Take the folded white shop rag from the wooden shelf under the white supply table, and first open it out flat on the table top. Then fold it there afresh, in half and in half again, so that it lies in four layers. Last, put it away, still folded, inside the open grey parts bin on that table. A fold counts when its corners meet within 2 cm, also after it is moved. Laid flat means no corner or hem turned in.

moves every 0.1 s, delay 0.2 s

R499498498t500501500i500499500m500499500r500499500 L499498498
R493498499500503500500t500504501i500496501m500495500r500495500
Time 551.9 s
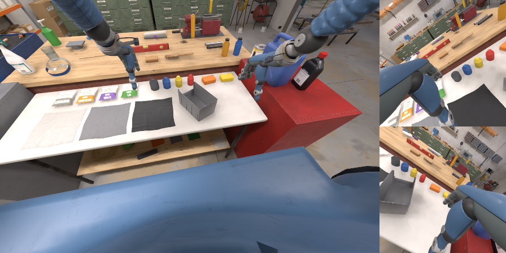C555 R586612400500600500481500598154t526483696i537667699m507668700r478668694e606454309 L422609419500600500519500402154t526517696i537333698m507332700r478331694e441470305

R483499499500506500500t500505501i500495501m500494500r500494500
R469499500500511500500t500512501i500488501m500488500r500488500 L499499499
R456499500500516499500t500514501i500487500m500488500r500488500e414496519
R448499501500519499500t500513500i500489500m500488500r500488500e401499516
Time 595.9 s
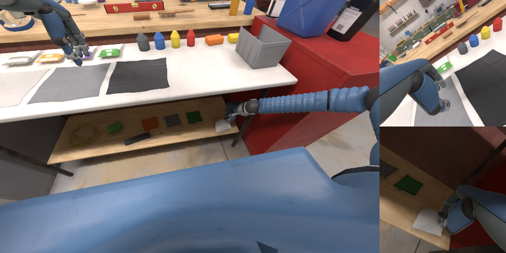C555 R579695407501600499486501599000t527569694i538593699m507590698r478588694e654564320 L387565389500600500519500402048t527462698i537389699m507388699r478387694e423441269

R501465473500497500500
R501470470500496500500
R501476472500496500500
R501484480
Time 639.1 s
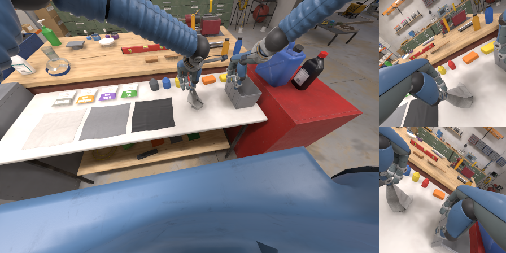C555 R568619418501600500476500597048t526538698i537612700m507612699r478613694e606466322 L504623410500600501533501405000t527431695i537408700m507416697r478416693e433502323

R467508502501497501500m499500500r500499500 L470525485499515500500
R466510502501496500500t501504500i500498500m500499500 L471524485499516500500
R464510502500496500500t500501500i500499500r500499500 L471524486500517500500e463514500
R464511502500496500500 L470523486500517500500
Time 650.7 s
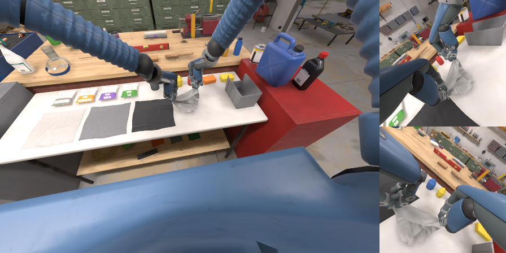C555 R514631428502600497460504592000t526573693i537590699m507586697r478586694e558479338 L475634403501600499471500404000t527431695i537408700m507416697r478416693e398497316

R517461513502504500500 L510456529501498501500e517492501
R518463516501505500500 L511460532
R518466518501505500500e474495491 L511464534
R519469520501505500500e471499493 L512468536501498499500
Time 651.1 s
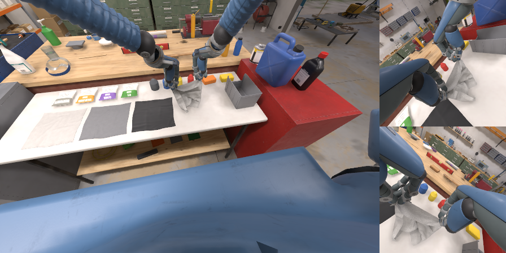C555 R519618432500600500465500594000t526573693i537590699m507586697r478586694e560472333 L478619412500600500472500404000t527431695i537408700m507416697r478416693e406488314

R519471521501505499500e471503496 L513471537
R520471522500505499500 L513473539501498499500
R520473521500506499500 L513473539
R518477518500505499500 L510477533
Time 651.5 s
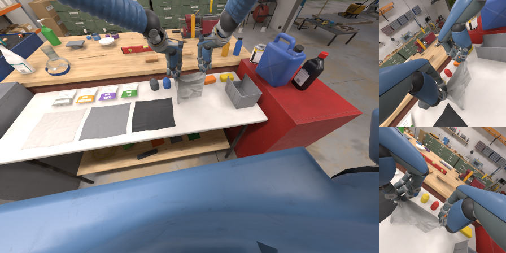C555 R525608439499600500470500595000t526573693i537590699m507586697r478586694e555468329 L482609424500600499474499403000t527431695i537408700m507416697r478416693e409491316

R513482514501504499500 L508482525502499499500
R508488508 L504489515
hold
hold
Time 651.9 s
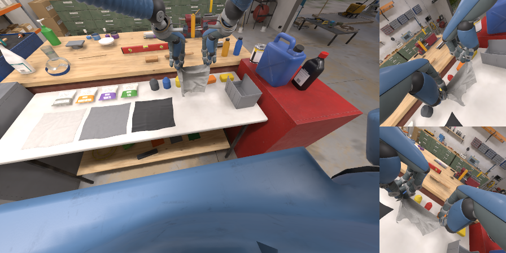C555 R531602446499600500475500597000t526573693i537590699m507586697r478586694e550468327 L486602435500600498475498403000t527431695i537408700m507416697r478416693e414498320

hold
hold
L499498498
hold
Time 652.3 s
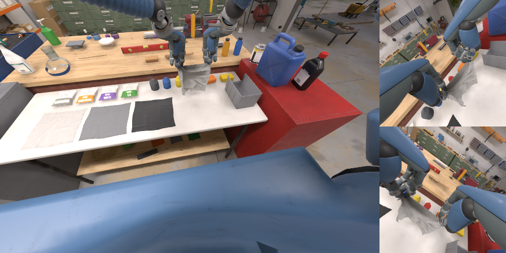C555 R532601446500600500476500597000t526573693i537590699m507586697r478586694e549468327 L486601437500600499475500403000t527431695i537408700m507416697r478416693e415498320

hold
hold
hold
hold
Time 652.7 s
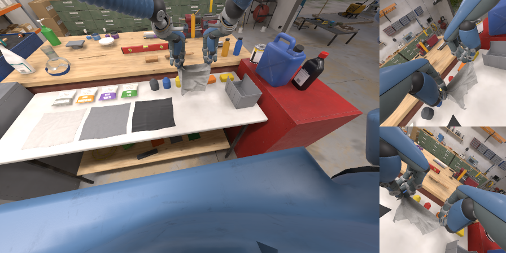C555 R532601446500600500476500597000t526573693i537590699m507586697r478586694e549468327 L486601437501600500475500403000t527431695i537408700m507416697r478416693e415498320

hold
hold
hold
hold
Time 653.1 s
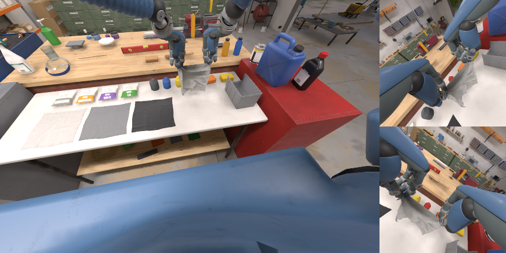C555 R532601446500600500476500597000t526573693i537590699m507586697r478586694e549468327 L486601437501600500475500403000t527431695i537408700m507416697r478416693e415498320

hold
hold
hold
hold
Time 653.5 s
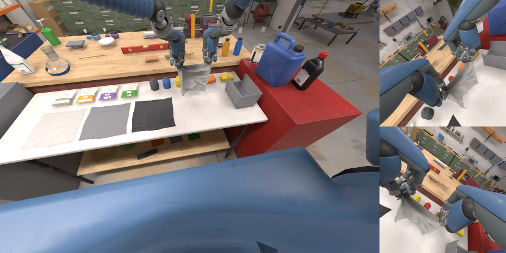C555 R532601446500600500476500597000t526573693i537590699m507586697r478586694e549468327 L486601437501600500475500403000t527431695i537408700m507416697r478416693e415498320

hold
hold
hold
L500498498500504500500
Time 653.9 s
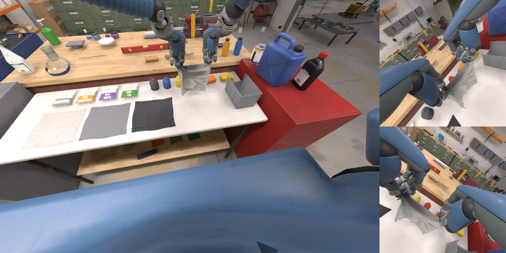C555 R532601446500600500476500597000t526573693i537590699m507586697r478586694e549468327 L486601437501600500475500403000t527431695i537408700m507416697r478416693e415498320

L500498498500508500500
L500499499501514500500
L499498499501519500500
L499499499501522500500e481546512
